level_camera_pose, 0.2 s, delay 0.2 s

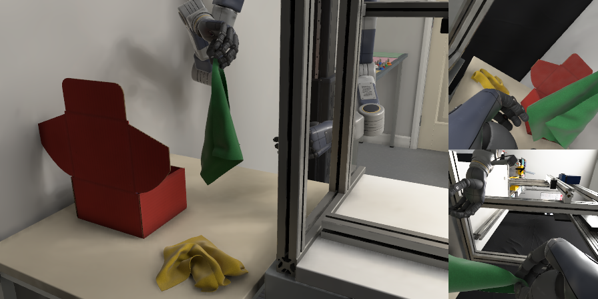R -19 176 1109, -20 57 -80, 92 -17 -35, 1, tips 15 42 122, 21 56 124, 4 59 124, -12 55 122, -28 57 109. L 139 369 1098, -90 23 36, 37 -1 93, 41, tips 15 -19 124, 21 -74 125, 4 -75 125, -13 -75 122, -28 -77 109. Base. Camera 549, -1 34 94, 100 3 0
R495544527480557420592483465001t500500500i500500500m500500500r500500500l500500500 L535592524410523536537499593041t500500500i500500500m500500500r500500500l500500500 B500500500

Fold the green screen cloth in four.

R495544527480557420592483465000t500501500i500499500m500501500 L533591523411521540541499591040m500501500
